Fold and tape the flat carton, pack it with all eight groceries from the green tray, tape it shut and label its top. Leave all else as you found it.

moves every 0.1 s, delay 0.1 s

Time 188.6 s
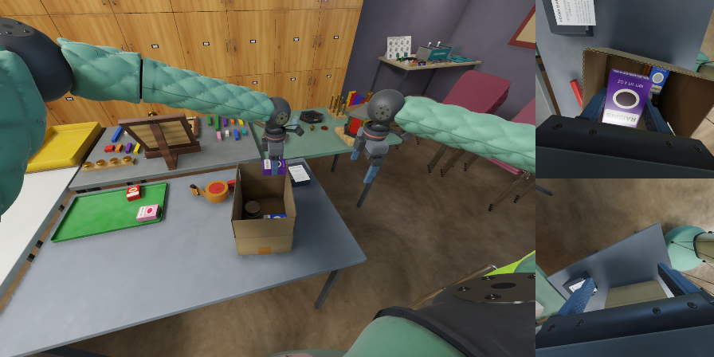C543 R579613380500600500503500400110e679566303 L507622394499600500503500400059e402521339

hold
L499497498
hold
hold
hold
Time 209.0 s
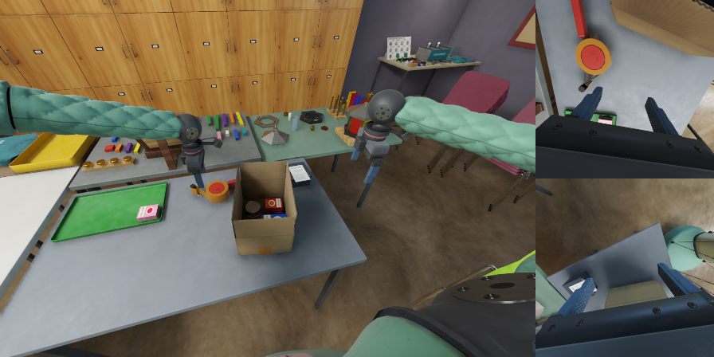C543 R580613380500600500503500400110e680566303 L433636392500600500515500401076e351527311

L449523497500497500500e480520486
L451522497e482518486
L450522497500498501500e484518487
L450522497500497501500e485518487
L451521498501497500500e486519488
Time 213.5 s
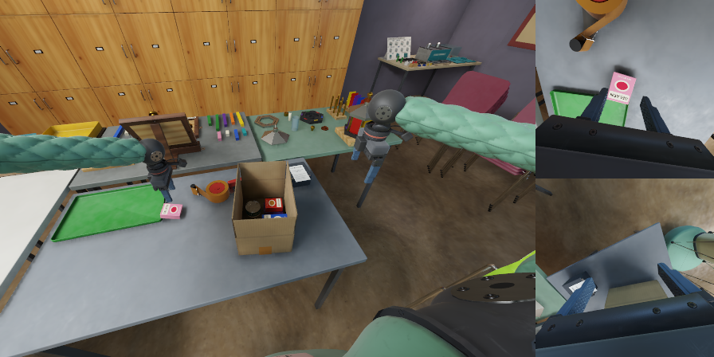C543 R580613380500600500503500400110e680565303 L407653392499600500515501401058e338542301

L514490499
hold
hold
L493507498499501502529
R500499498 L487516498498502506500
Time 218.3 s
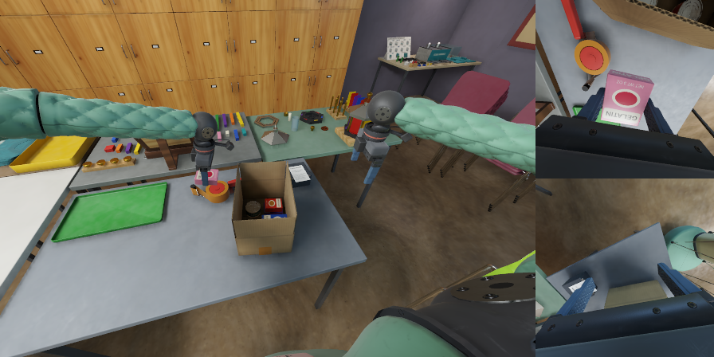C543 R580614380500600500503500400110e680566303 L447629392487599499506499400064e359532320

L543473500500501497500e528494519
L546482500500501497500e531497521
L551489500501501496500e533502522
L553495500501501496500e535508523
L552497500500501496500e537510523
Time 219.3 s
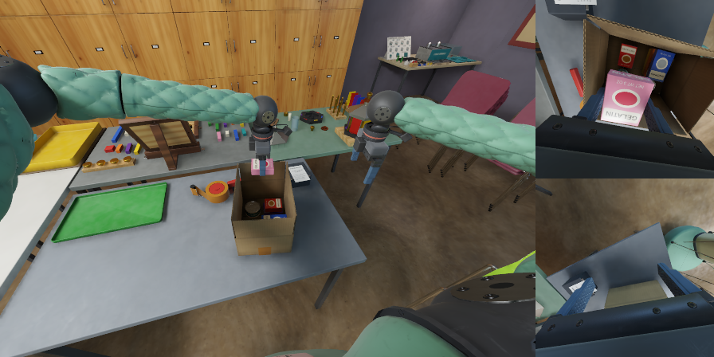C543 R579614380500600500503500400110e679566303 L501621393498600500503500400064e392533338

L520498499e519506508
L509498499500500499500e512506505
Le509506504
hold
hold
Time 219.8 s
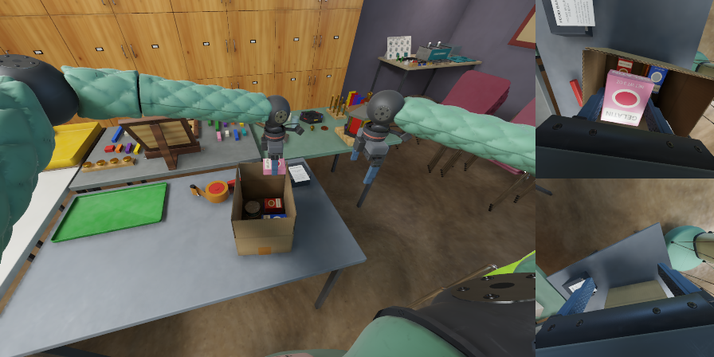C543 R579613380500600500503500400110e679567303 L507621393500600500503500400064e396533340

L500507498
L500518498
L499532499e508523506
L499542499e508529506
L499548498e509532506
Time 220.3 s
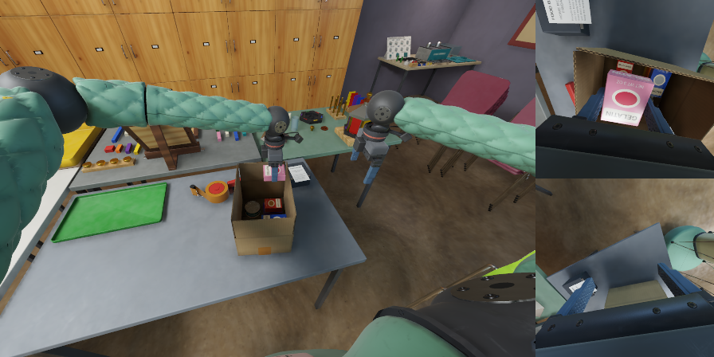C543 R579614380500600500503500400110e679567303 L507635393500600500503500400064e397541341

L499548498e511534506
L499548499e511533505
Re497509504 L500547498e512533505
L500543498e513531504
L500537499e512530503
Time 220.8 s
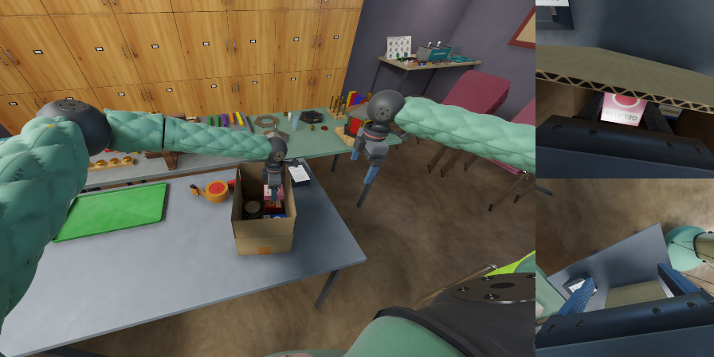C543 R579614380500600500503500400110e679566303 L507661393500600500503500400064e401556343

L499526499e510522502
L499518498
L499508499
L500505498
L500501499
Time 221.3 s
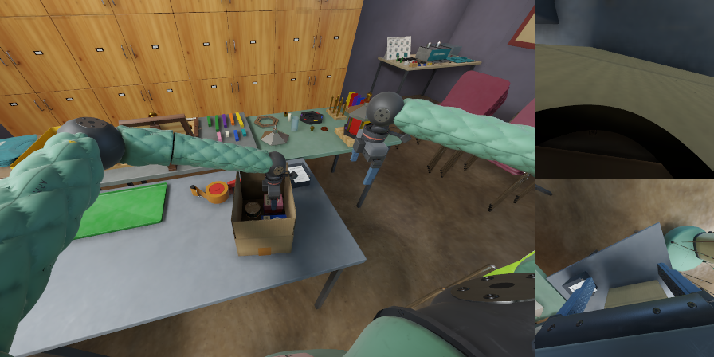C543 R579614380500600500503500400110e679566303 L507671393500600500503500400064e403563343

hold
hold
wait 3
L499497498
hold
L499498499
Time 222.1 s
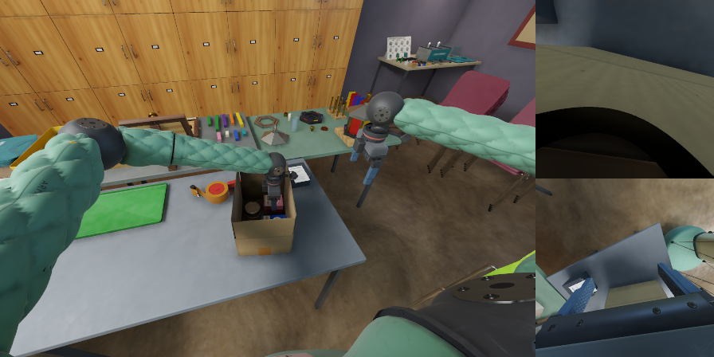C543 R579614380500600500503500400110e679566303 L507671393500600500503500400064e403563343

hold
hold
L499498499500500500511
hold
hold
hold
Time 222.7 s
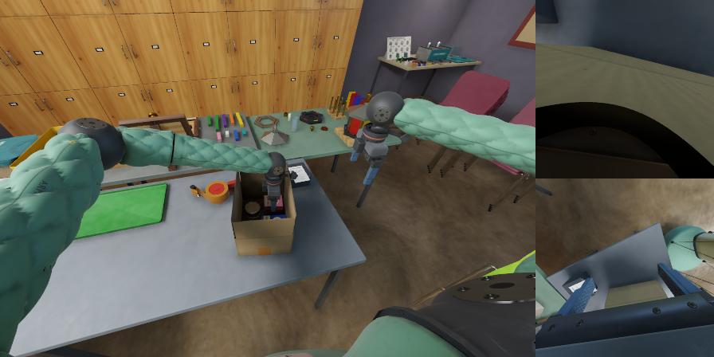C543 R579614380500600500503500400110e679566303 L507671393500600500503500400075e403563343

L500498498
L500492498
L499484499
L499472499e501489501
L499462499e498483500
L499457499e497479499
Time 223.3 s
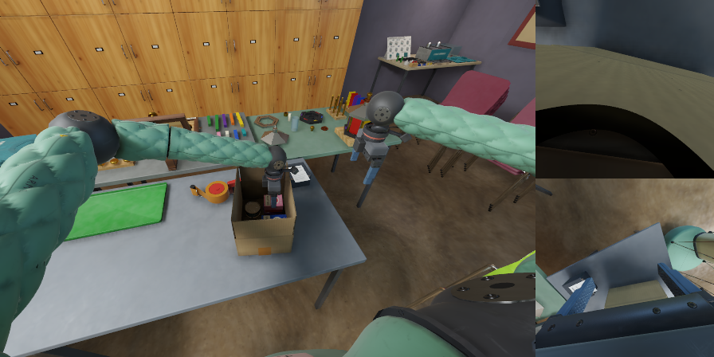C543 R579613380500600500503500400110e679566303 L507660393500600500503500400075e401555343

L499453499e498478499
L499454499e499480499
L500456498e500482499
L500455499e499479498
L499459499e500481498
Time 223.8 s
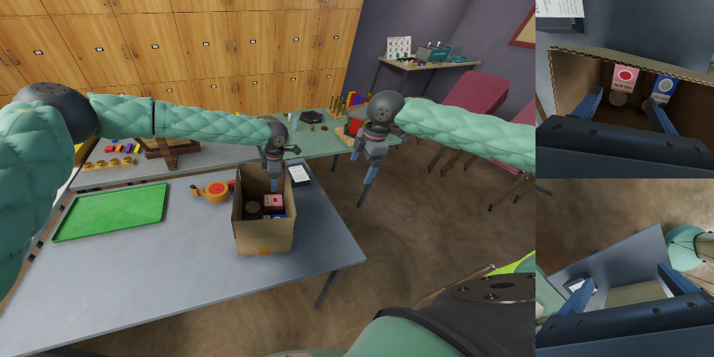C543 R579614380500600500503500400110e679566303 L507637393500600500503500400075e397542341

L499468498
L500478498
L500489499
hold
L499499499
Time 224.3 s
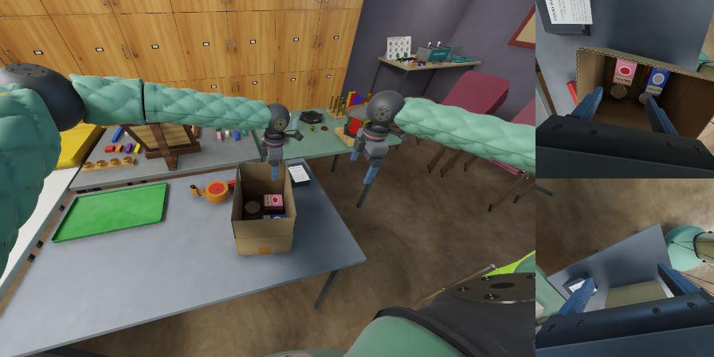C543 R579614380500600500503500400110e679566303 L507627393500600500503500400075e396536340

hold
hold
hold
R493499501 L498495492501500500535
R484500504 L497492485
R471501508 L496490476502500499500
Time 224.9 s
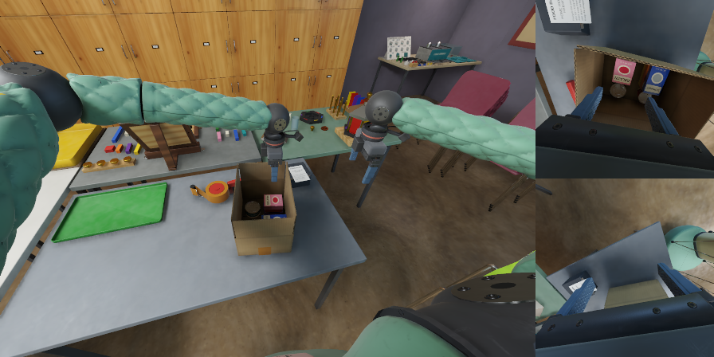C543 R576614381500600500503500400110e677573307 L506626390500600501503501400095e395535340

R460503511 L495489467502500500500e491490495
R453504514 L493490460503500500500e488487493
R449504515 L493491454503500500500e488489493
R449503514 L493494452503500500500e487492493
R450503514e457520541 L494495451503500500500e491493495
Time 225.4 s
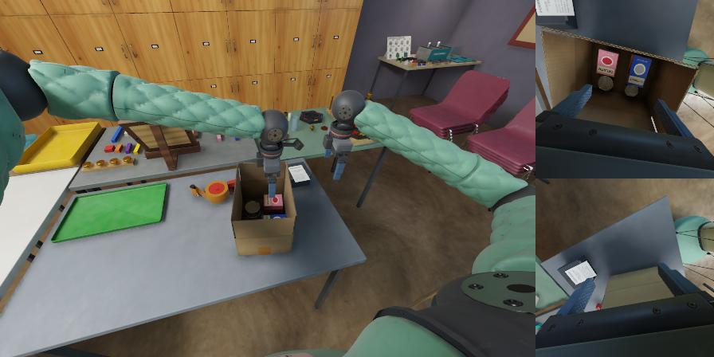C543 R552616389500600500503500400110e654602329 L503621369500600506503506400110e387527334

R450504515e464498541 L494497450503500500500e491495495
R449503516e466486541 L493499449503500500500e492496495
R447504516e465482540 L493501449503500500500e494497496
R448504515e465479538 L493503450502500500500e495499497
R447504516e463477538 L493505450502500500500
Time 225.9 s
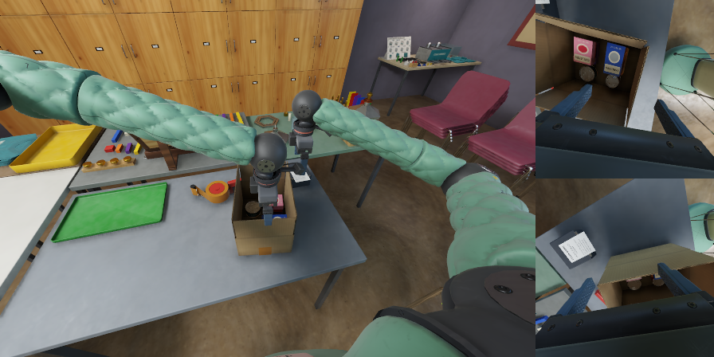C543 R525620398501600500503500400110e636595350 L500622343500599512503512401110e382523331

R448504516e458488534 L493507452503500500500
R451503515e455502528 L494509456503500501500
R454504513e457503524 L495511462502500501500
R465503510e469492519 L497511472501500500500
R476500506e480491513 L497510481
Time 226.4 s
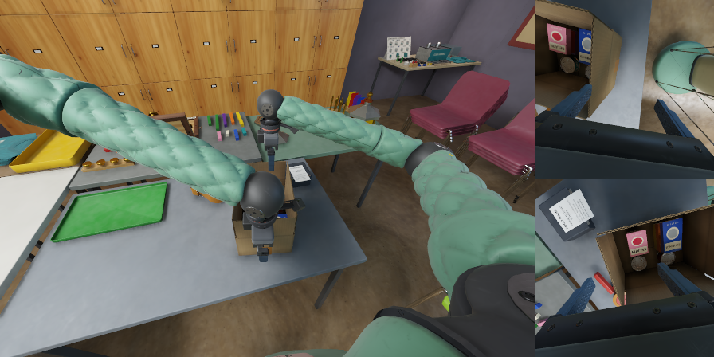C543 R501622406501600500503500400110e617590365 L497628322500599517503517402110e385524332

R488499502 L499506490
R496499500
hold
hold
hold
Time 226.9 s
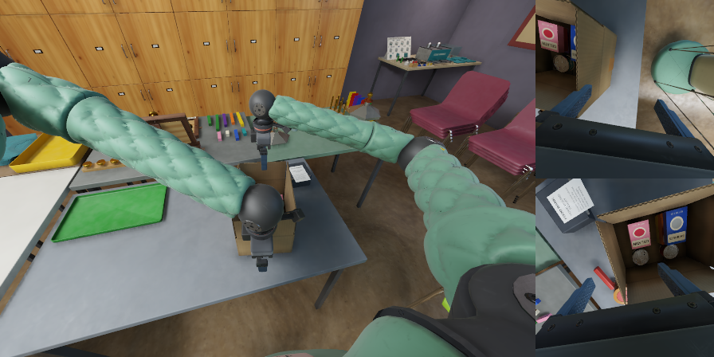C543 R498623408500600500503500400110e614589366 L497629320500599517503517401110e385525333

hold
L499499498
R498498498 L499499498
hold
L499499499501500500500
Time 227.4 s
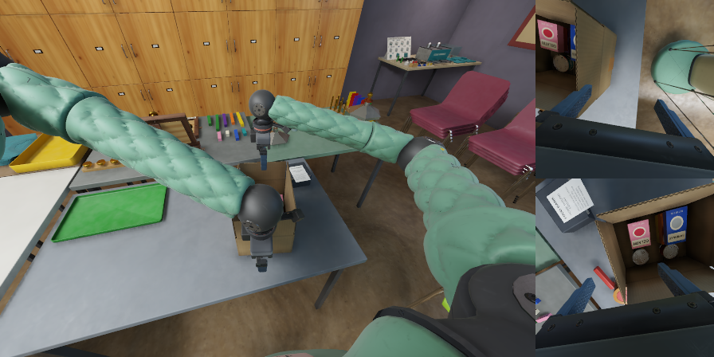C543 R497623407500600500503500400110e614589367 L497629320500599517503517401110e385525333

R499498499
hold
R499506499 L500506498
R499525499 L500521498
R499535496 L499529501
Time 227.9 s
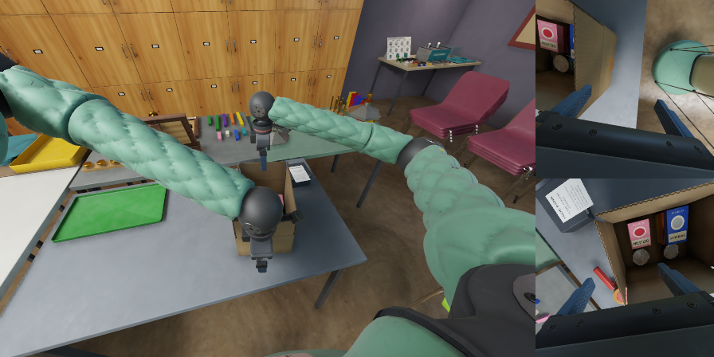C543 R497627408500600500503500400110e614591366 L497634320500598518503518402110e386529334

R500527488 L499521508
R500511481 L498509515
R501501475 L497501518
R503497473 L496499519
R506499473 L494501521
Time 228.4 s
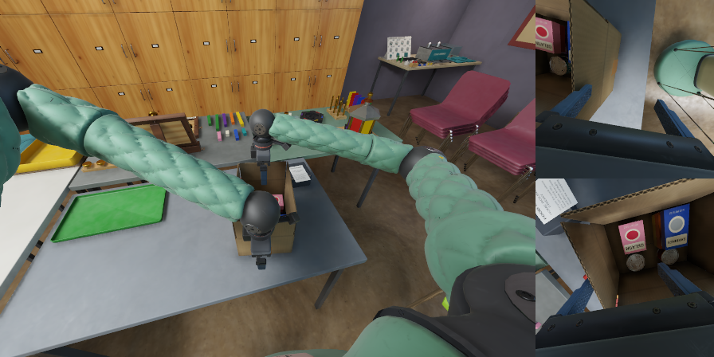C543 R498635398500600500503500400110e618595363 L496640328500598517503517402110e384533334

R507503473 L492506522
R507507475 L491510522e492505497
R506510476 L490515520
R506513479 L490519517
R506516480 L489522513
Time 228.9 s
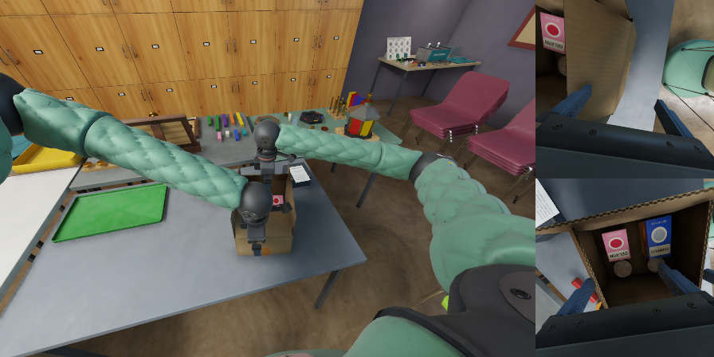C543 R501640386500600501503501400110e623598359 L492646339500598518502518402110e380536333

R507518482 L489524510
R507519485 L490523506
R507522487e506506494 L491521502
R507524490 L493516498
R507526494 L495509497
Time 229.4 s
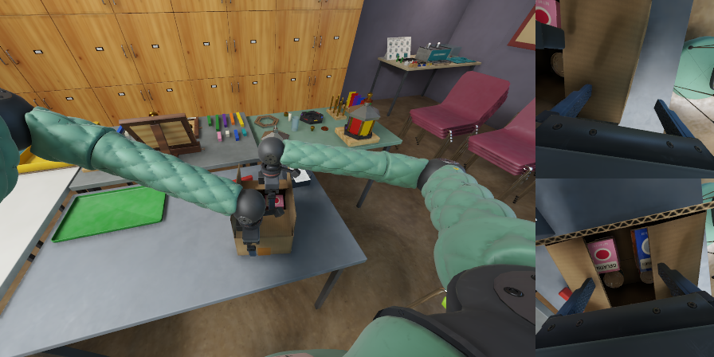C543 R505650379500600501504501400110e628601354 L488657343500598518502518402110e377543332

R506522496 L497501497
R504512498 L498492497
L499478498e497485497
L500461498e498471495
L501450498
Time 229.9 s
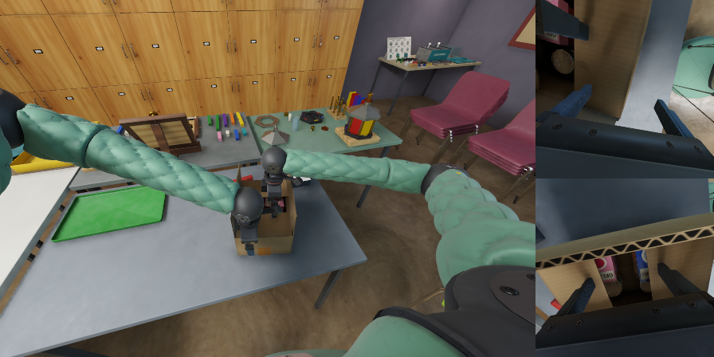C543 R507656378500600500503500400110e630603352 L488649342500598518503518402110e376537331

L500445498
L497445500
L492452505498500498500e482473482
L484464511497501496500
L473478519495501494500
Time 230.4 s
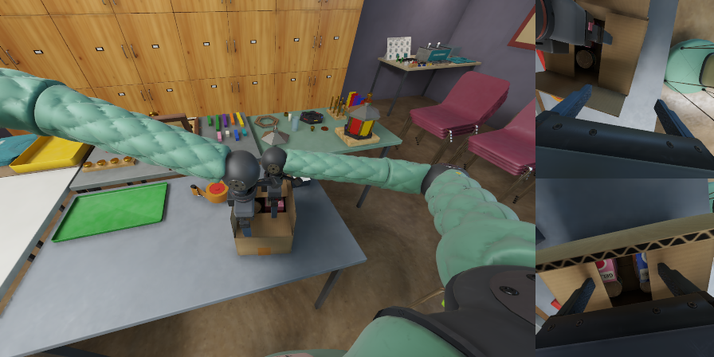C543 R506656379500600500503500400110e629603353 L484623345502599516503515401110e367520322

L465490525493501492500
L459497530492500490500
L461503529493500490500e463525474
L467512524495501492500
L478521517496501495500
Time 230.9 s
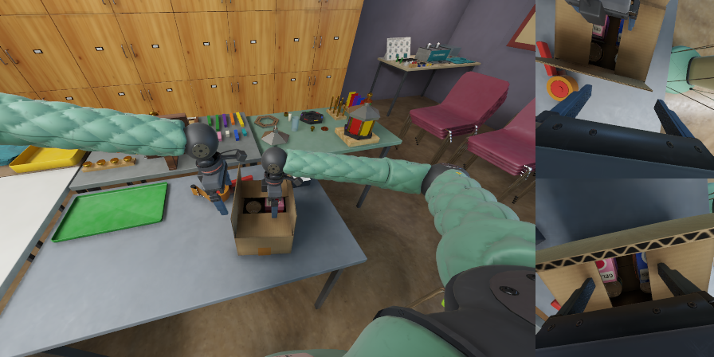C543 R507656379500600500503500400110e631603353 L466624360519598503503502400110e347530308

L493528508498500497500
L505528504
L517517500e514511516
L525508499500500499500
L529503500500500498500
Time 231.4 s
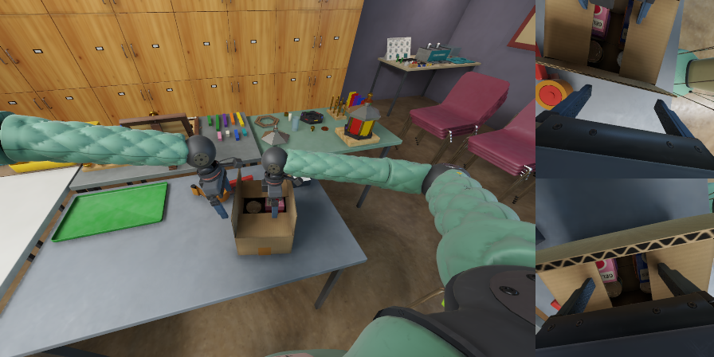C543 R507656378500600500503500400110e631603352 L470634363522598500503500400110e350538312

L530506500501500497500
L529511500501500495500
L528517499500499494500e513521514
L523522499500499494500
L518526499501499494500
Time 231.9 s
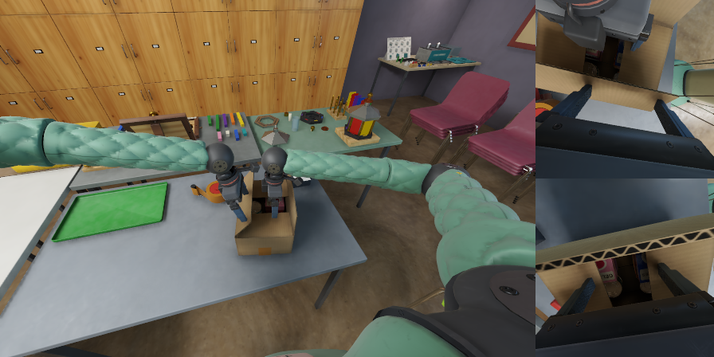C543 R507656378500600500503500400110e630603352 L484642363529596500502499400110e358547320

L511529499501499494500
L506527499501500495500
L501520499502500496500
L499513499e499514499
L498507498500499499500e500507500
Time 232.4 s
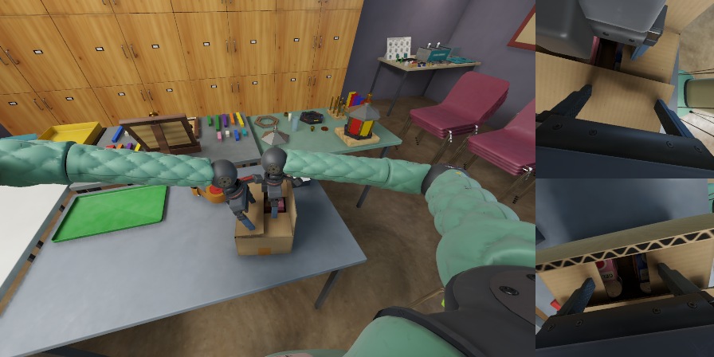C543 R507657378500600500504500400110e630603353 L488653363537593501503500400110e357558320

hold
hold
L498501499
R499497500500501500490
R499490500
R499479500
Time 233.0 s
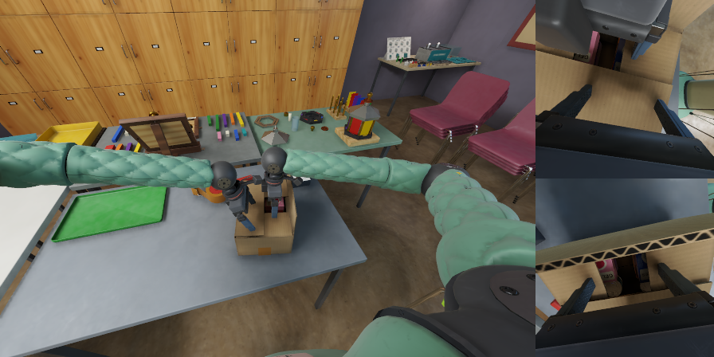C543 R507655379500600500503500400105e630602353 L488653363538593501503500400110e357557320

R499465499
R499454499
R499449499500499499500
R500452500500497499500
R501463501500494500500
